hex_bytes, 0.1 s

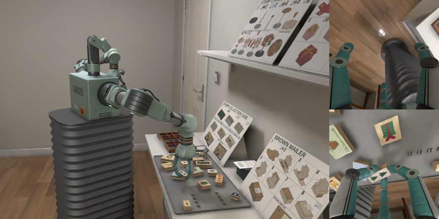R 104 621 1235, 0 100 0, -50 0 -87, 27, tips 0 -23 146, 18 10 146, -18 11 146. L -336 393 2014, 0 100 0, 100 0 -8, 142, tips 0 82 147, 71 -41 147, -71 -41 147. Base. Camera 1507, 0 25 97, 100 -2 0

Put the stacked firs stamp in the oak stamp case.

7656C17DA80080178BEAE800800800800800800800800800800800800800800800000800800800800800800800800800800800800
